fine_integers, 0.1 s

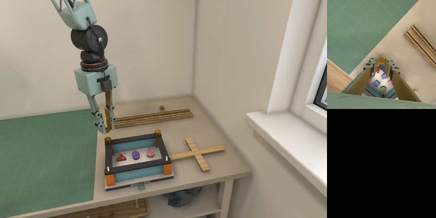R 653 80 932, 1 2 -100, 100 0 1, 26. Base. Camera 263 -578 1404, 65 58 -48, 66 -75 -3
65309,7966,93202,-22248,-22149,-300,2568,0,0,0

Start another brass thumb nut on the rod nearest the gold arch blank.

62682,4251,94256,-18724,-25194,-23,0,11,-2,4
